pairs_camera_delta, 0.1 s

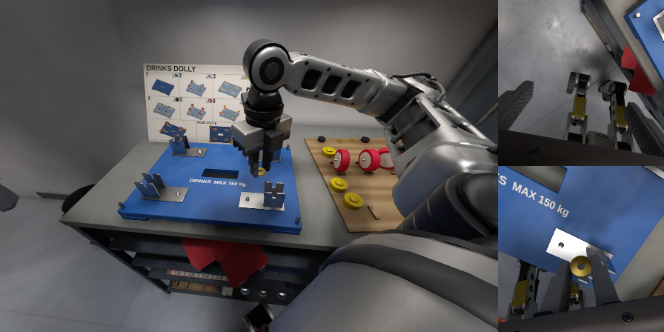R 27 5 388, 1 75 67, 83 -38 41, 24. L -327 58 161, 0 74 67, 83 -37 42, 110. Base. Head -34 42. Camera 1259, 0 -74 -67

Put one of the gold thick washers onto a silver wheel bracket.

R: position x=-34 y=+22 z=+9 rotation rx=+0.0 ry=-2.6 rz=-1.6 grip=-24 | L: position x=+0 y=+0 z=+0 rotation rx=+0.0 ry=+0.0 rz=-0.1 | base forward=+0 left=+0 turn_left=+0.0
